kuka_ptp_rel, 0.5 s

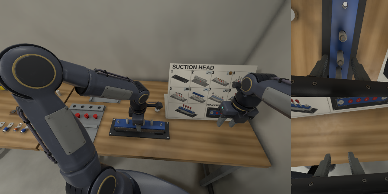R joints -20 19 -10 99 -18 67 1, 438 -183 141, 0 0 -100, 29 -96 0, 40. L joints -1 17 12 122 -31 50 -39, 360 179 50, 0 0 -100, -96 -29 0, 54. Torso joints 446. Base. Camera 46 28 632, 63 24 -74, 36 -93 0

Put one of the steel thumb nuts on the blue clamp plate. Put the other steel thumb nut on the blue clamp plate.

R: PTP_REL {A1 -3.30, A2 4.28, A3 4.29, A4 -4.88, A5 0.13, A6 3.05, A7 -5.09}
R: GRIP(42.8)
L: PTP_REL {A1 -0.91, A2 -6.68, A3 2.01, A4 -5.17, A5 5.67, A6 11.07, A7 -2.33}
